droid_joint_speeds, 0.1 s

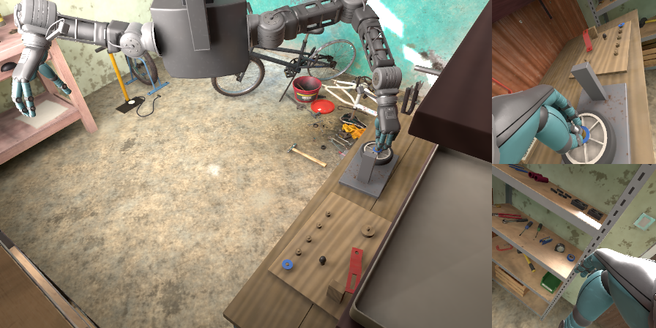R joints 2 105 28 120 87 -86 69, 454 -396 403, 9 12 -99, 85 -53 1, 96, tips 15 -12 123, 21 106 124, 4 106 125, -13 107 122. L joints 67 111 -87 109 93 -34 -2, 392 590 96, -1 -1 -100, -100 -2 1, 9, tips 14 -35 124, 23 -61 125, 6 -58 124, -10 -43 56. Torso joints 462. Base. Camera 1237 128 882, -71 -1 -70, 5 100 -6

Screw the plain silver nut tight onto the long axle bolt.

[-0.01, 0.02, 0.00, -0.01, 0.01, 0.01, 0.01, 0.00, 0.000, 0.000, 0.000, 0.000, 0.000, 0.000, 0.000, 0.000, 0.000, 0.000, 0.000, 0.000, 0.43, -0.18, -0.28, -0.50, 1.22, -0.49, -2.01, 1.00, 0.000, 0.000, 0.000, 0.000, 0.000, 0.000, 0.000, 0.000, 0.000, 0.000, 0.000, 0.000, -0.001, 0.000, 0.000, 0.00]
